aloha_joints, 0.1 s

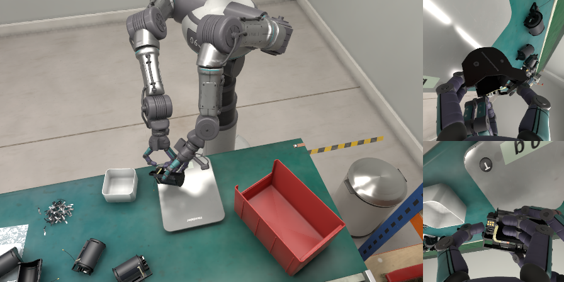R joints 110 -19 31 59 -46 -28 -56, 453 77 850, 42 24 -88, -43 90 4, 20, tips 0 -16 84, 8 15 85, -8 15 85. L joints 123 -15 -11 99 131 -32 65, 462 121 858, 65 -28 -71, 75 4 66, 51, tips 0 32 96, 8 -31 97, -8 -30 97. Torso joints 274. Camera 809 466 1613, -52 -33 -79, -53 85 0
[2.151, -0.269, -0.190, 1.722, 2.288, -0.561, 1.129, 0.62, 0.000, 0.032, 0.096, 0.008, -0.031, 0.097, -0.008, -0.030, 0.097, 1.912, -0.329, 0.548, 1.025, -0.796, -0.497, -0.984, 0.24, 0.000, -0.016, 0.084, 0.008, 0.015, 0.085, -0.008, 0.015, 0.085, 0.274]

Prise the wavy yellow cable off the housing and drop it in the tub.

[2.151, -0.269, -0.190, 1.722, 2.287, -0.561, 1.130, 0.44, 0.000, 0.008, 0.091, 0.008, -0.008, 0.093, -0.008, -0.008, 0.093, 1.884, -0.337, 0.541, 0.991, -0.800, -0.496, -0.990, 0.24, 0.000, -0.017, 0.084, 0.008, 0.016, 0.085, -0.008, 0.016, 0.085, 0.274]
